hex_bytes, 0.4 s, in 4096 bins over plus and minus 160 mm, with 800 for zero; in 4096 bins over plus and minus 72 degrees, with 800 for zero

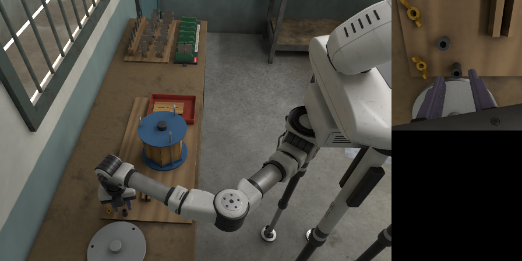R -243 942 518, 1 100 0, 99 -1 17, 34. Camera 1829, 1 73 68, 100 -1 0

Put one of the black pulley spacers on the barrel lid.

8037FB986800800800B0A
